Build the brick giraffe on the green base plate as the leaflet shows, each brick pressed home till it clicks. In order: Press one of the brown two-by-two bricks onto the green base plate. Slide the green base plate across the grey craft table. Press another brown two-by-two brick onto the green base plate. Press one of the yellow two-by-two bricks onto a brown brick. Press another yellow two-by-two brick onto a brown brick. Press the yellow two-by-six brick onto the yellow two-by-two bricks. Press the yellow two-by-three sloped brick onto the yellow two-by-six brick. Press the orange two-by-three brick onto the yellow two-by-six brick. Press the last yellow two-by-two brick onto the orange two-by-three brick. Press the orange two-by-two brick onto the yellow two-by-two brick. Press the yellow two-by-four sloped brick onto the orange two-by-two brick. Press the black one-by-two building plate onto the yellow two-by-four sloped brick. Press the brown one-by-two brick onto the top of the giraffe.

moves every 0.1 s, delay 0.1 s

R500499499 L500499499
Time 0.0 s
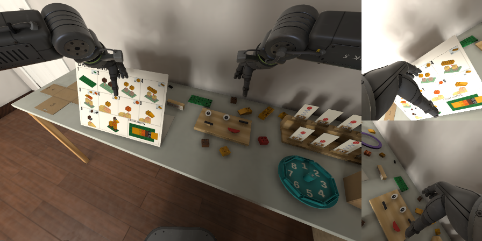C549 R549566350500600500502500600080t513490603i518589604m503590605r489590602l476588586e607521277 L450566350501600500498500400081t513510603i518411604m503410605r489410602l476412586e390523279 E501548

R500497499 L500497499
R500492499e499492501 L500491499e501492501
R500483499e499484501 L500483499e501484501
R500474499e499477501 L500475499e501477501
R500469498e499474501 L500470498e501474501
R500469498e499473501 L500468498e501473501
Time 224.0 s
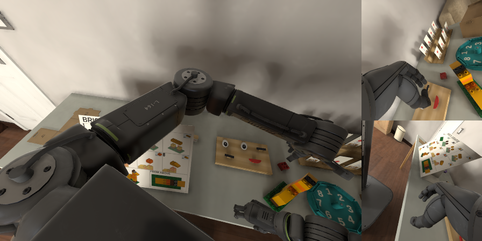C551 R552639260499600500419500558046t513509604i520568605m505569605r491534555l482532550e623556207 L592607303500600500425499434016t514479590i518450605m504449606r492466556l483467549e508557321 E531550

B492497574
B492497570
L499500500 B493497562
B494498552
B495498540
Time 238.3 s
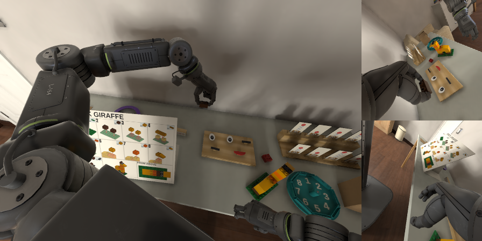C551 R553639260500600500419500558046t513509604i520568605m505569605r491534555l482532550e624556210 L522590346500600500401500517016t512481604i512443605m505462553r491464547l482465543e428548333 E531550

hold
hold
hold
L500500498
L510503491500504500500
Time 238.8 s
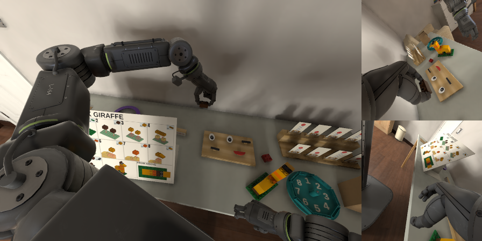C551 R552639260499600500419500558046t513509604i520568605m505569605r491534555l482532550e623556211 L522590346500600500401500517016t512481604i512443605m505462553r491464547l482465543e428548333 E531550

L521506482500508500500
L535510472500513500500
L545513465500516500500
L550515460500518500500e552507511
L552516458500518500500e557506510
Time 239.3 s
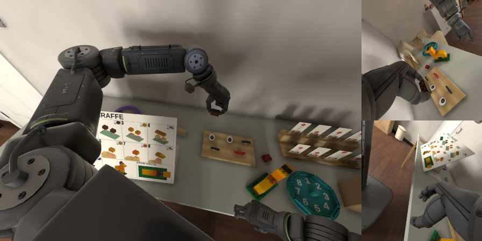C551 R553639260500600500419500558046t513509604i520568605m505569605r491534555l482532550e623556211 L534594337500600500405500531016t512481604i512443605m505462553r491464547l482465543e437550336 E531550

L552516458500518500500t504476492e559507506
L552516458500519499500e562510502
L552515458500519499500e562510498
L552515458500519499500
L552516458500519500500
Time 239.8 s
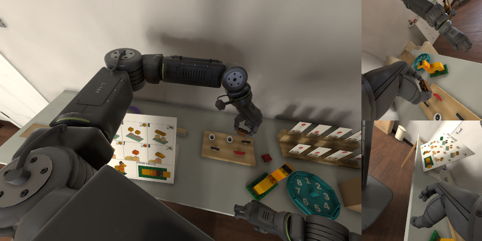C551 R552638260499600500419500558046t513509604i520568605m505569605r491534555l482532550e623555210 L556600319499600500417500556016t514481604i512443605m505462553r491464547l482465543e462552338 E531550

L552515459500519500500
L551515459500518499500
L551516459500518499500e565515470
L549517460500518499500e564515464
L546520463500517499500e558514460
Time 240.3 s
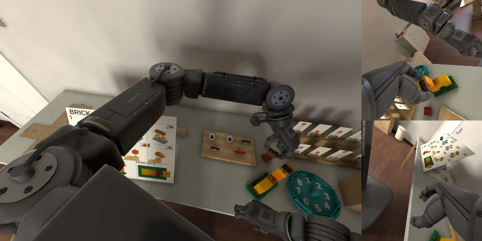C551 R552638260499600500419500558046t513509604i520568605m505569605r491534555l482532550e623555210 L578607302499600500436499577016t514481604i512443605m505462553r491464547l482465543e490559330 E531550

L533524473500512499500e543517466
L518525484500507499500e525515477
L506519494
hold
Lt501476492
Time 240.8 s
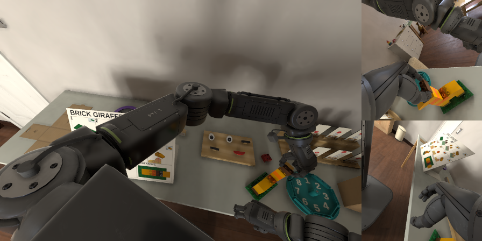C551 R552639260499600500419500558046t513509604i520568605m505569605r491534555l482532550e622556211 L589617294499600499447500585016t514481604i512443605m505462553r491464547l482465543e506565318 E531550

hold
hold
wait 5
L498499500
L497499500
hold
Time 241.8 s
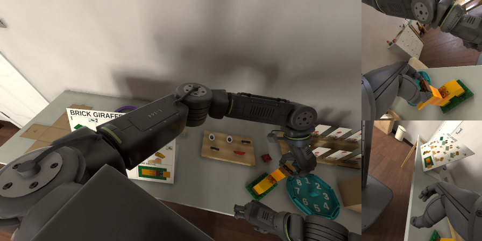C551 R552639260499600500419500558046t513509604i520568605m505569605r491534555l482532550e623556211 L589618294499600500447500585016t513481604i512443605m505462553r491464547l482465543e506565318 E531550

hold
hold
hold
Ll501502502
hold
hold
Ll501501502
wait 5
L500502501500501499500
L502504502501503498500
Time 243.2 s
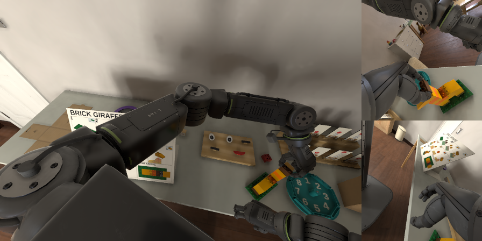C551 R552639260499600500419500558046t513509604i520568605m505569605r491534555l482532550e623556211 L589618294499600500447500585016t513481604i512443605m505462553r491464547l483468546e506565318 E531550

L502504502
L501502502
hold
L499500500500500500500
L499501500
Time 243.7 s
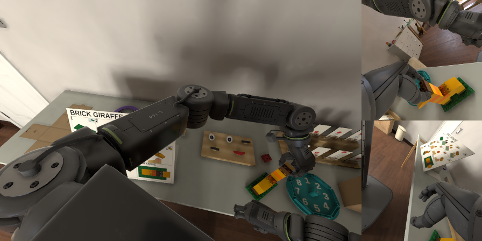C551 R552639260499600500419500558046t513509604i520568605m505569605r491534555l482532550e623556211 L590619295501600500449500586016t513481604i512443605m505462553r491464547l483468546e507566317 E531550

L499502499
hold
L498502499
hold
hold
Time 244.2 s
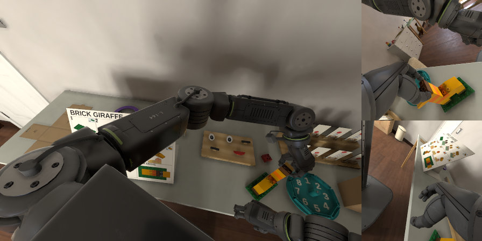C551 R552639260499600500419500558046t513509604i520568605m505569605r491534555l482532550e623556211 L590620295500600500449500586016t513481604i512443605m505462553r491464547l483468546e507567317 E531550

hold
L499502500
L499503500
L498505500
L498506500
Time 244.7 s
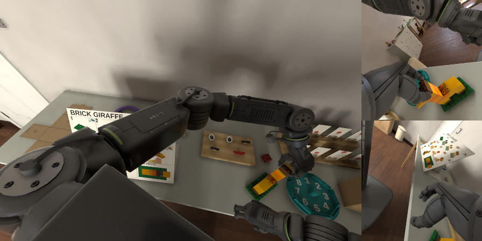C551 R552639260499600500419500558046t513509604i520568605m505569605r491534555l482532550e623556211 L590620295501600500449500586016t513481604i512443605m505462553r491464547l483468546e507567317 E531550

hold
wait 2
L498501500t501488497i502513497
L498499500t501500500i500501500
Lt500501500i500499500
L498499500t500501500i500499500
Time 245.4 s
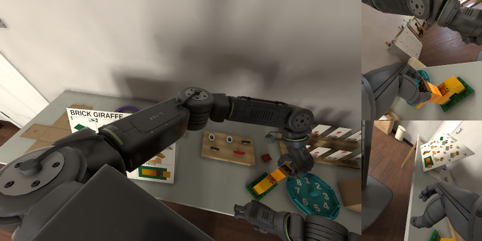C551 R552639260499600500419500558046t513509604i520568605m505569605r491534555l482532550e623556211 L590621295501600500449500586018t513482604i512441606m505462553r491464547l483468546e507568317 E531550

Lt500502500i500498500
L499497500t500503500i500498500
L499488500t500507500i500492500m500501503r500500502l500500501
L499477499t500507500i501492499m500500505r500501503l500500503
L499465497t500505500m500500505r500502506
L500457492i500498500m500500505e501475504
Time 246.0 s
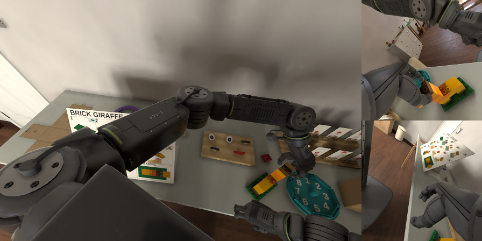C551 R552639260499600500419500558046t513509604i520568605m505569605r491534555l482532550e623556211 L590618295500600500449500586027t513488604i512434606m505463555r491464549l482468547e507566317 E531550

L503457480m500501504r500500503l500500501
L506462468m500501504r500500502l500500501
L509472457r500500502
L510480452
L508487457l500499501
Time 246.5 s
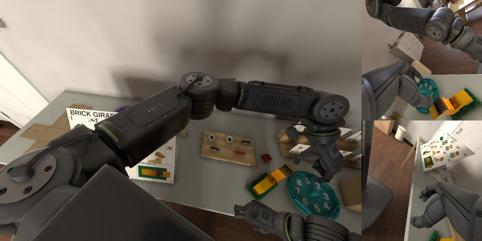C551 R552639260499600500419500558046t513509604i520568605m505569605r491534555l482532550e623556211 L593602286501600500449500586030t513490604i512432606m505464562r492466554l482468549e510557317 E531550

L506491466r500500501
L503495480
hold
hold
hold
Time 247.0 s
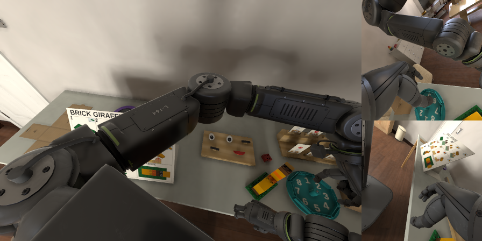C551 R552639260499600500419500558046t513509604i520568605m505569605r491534555l482532550e623556211 L596598273500600500449500586030t513490604i512432606m505464562r492466555l482467550e514555312 E531550

hold
hold
hold
hold
hold
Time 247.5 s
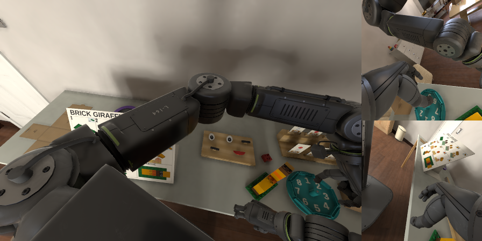C551 R552639260499600500419500558046t513509604i520568605m505569605r491534555l482532550e623556211 L596598273501600500449500586030t513491604i512432606m505464562r492466555l482467550e514555312 E531550

hold
hold
hold
hold
hold
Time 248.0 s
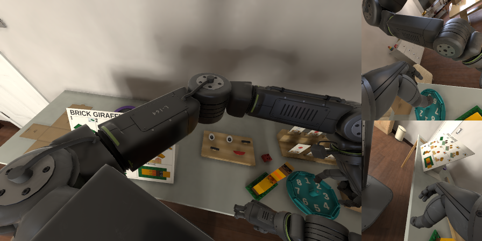C551 R552639260499600500419500558046t513509604i520568605m505569605r491534555l482532550e623556211 L596598273501600500449500586030t513491604i512432606m505464562r492466555l482467550e514555312 E531550

done
